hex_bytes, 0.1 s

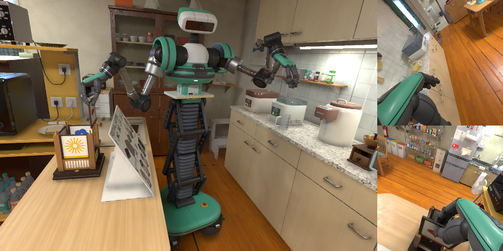R -396 212 868, 6 94 -34, -97 -3 -26, 0, tips 15 40 125, 23 55 125, 6 54 126, -10 43 56, -22 42 51. L 430 98 986, 0 100 0, -47 0 88, 96, tips 15 12 123, 21 -106 124, 4 -106 125, -13 -107 122, -28 -104 102. Base. Camera 1367, 2 32 95, 100 -6 0

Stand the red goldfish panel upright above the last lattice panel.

7D581B82A7D87FE7F5FFF800800800800800800800800800800800800800800800800800800800800800000800800800800800800800800800800800800800800800800800800
